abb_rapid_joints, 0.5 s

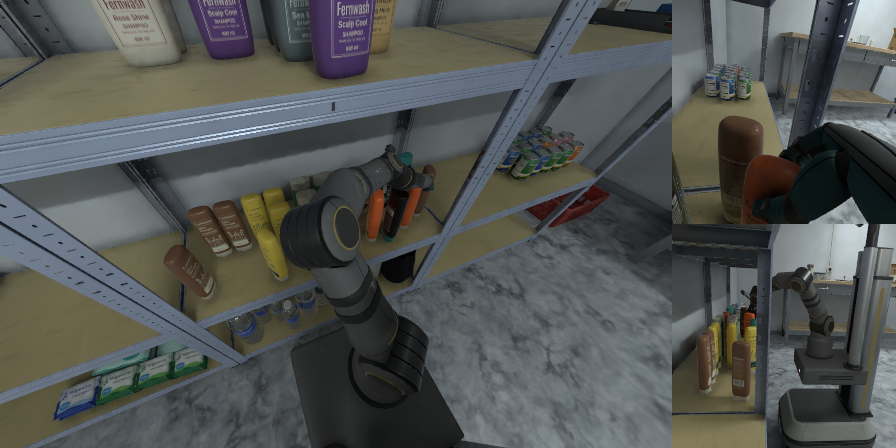R joints 138 -35 98 110 -15 32 116, 435 -315 185, 48 -36 -80, -53 -85 7, 31, tips 14 14 105, 18 57 106, 4 58 105. Torso joints 173. Base. Camera 12 130 639, 61 -25 -75, -37 -93 0
MoveAbsJ [138.1,-34.9,97.8,109.5,-15.3,32.2,116.4], vmax, fine, tool0;
g_MoveTo 30.6;
Set_thumb [14.0,14.2,105.0];
Set_index [17.9,56.7,105.9];
Set_middle [3.5,58.0,105.3];
Set_torso [172.8];
Set_base [0.0,0.0,0.0];

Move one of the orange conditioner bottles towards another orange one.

MoveAbsJ [137.5,-33.8,96.8,108.2,-15.6,34.0,115.3], vmax, fine, tool0;
g_MoveTo 13.9;
Set_thumb [15.1,49.0,92.6];
Set_index [17.0,35.1,97.5];
Set_middle [3.6,45.9,101.1];
Set_base [0.2,-0.2,0.0];
